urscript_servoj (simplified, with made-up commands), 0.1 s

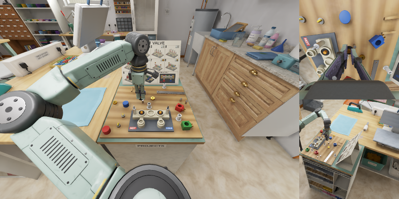R joints -65 108 68 110 66 103 46, 641 44 91, 1 0 -100, 99 -12 1, 9. Torso joints 560. Base. Head 0 43. Camera 239 0 435, 73 0 -68, 0 -100 0
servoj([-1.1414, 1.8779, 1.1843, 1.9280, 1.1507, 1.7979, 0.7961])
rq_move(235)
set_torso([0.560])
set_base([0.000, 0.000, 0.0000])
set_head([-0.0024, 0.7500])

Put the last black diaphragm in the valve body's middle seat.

servoj([-1.1778, 1.9042, 1.1465, 2.0611, 1.0714, 1.7543, 0.6263])
rq_move(240)
set_head([-0.0035, 0.7497])
